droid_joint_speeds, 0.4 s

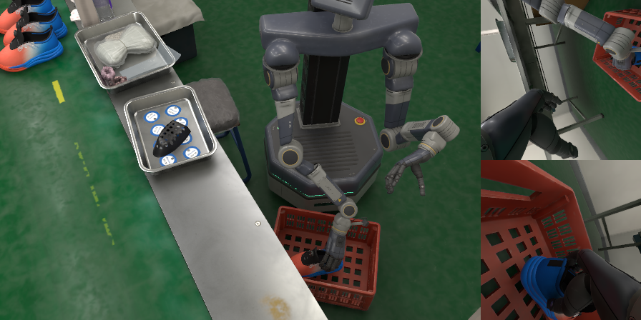R joints -13 36 -69 31 -9 -59 72, 516 -67 120, -3 -42 -90, 100 -3 -2, 65, tips 15 8 124, 22 87 125, 4 88 125, -12 86 121, -28 83 109. L joints 8 27 8 113 55 -96 -109, 517 142 571, 85 -16 -50, 18 98 0, 87, tips 15 4 125, 21 -98 126, 4 -98 125, -12 -98 122, -27 -96 106. Torso joints 104. Camera 1332 -404 1862, -61 2 -79, 8 100 -4

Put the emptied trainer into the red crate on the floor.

[0.02, 0.00, -0.01, 0.03, 0.00, -0.02, -0.01, 0.48, 0.000, 0.000, 0.000, 0.000, 0.000, 0.000, 0.000, 0.000, 0.000, 0.000, 0.000, 0.000, 0.000, 0.000, 0.000, 0.01, 0.02, 0.00, 0.01, 0.00, -0.02, 0.02, 0.09, 0.000, 0.000, 0.000, 0.000, 0.000, 0.000, 0.000, 0.000, 0.000, 0.000, 0.000, 0.000, 0.000, 0.000, 0.000, -0.091]
